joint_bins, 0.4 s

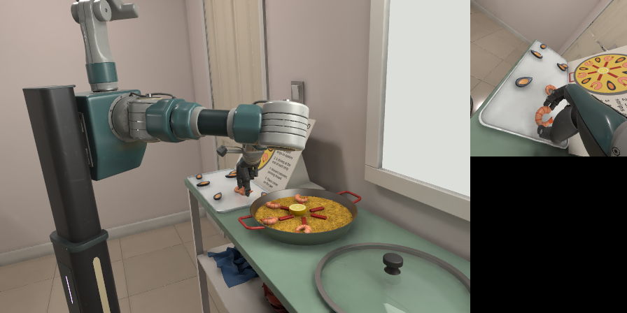R joints 85 80 -106 128 77 -37 -2, 404 -184 50, -1 1 -100, 63 78 0, 39, tips 15 17 125, 24 71 126, 6 72 125, -10 40 61, -21 41 55. Torso joints 705. Base. Camera -451 -848 475, 75 61 -27, 61 -79 -7

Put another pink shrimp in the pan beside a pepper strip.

134 159 142 117 157 117 110 64 128 128 128 128 128 128 128 128 128 128 129 127 128 128 127 128 128 128 128
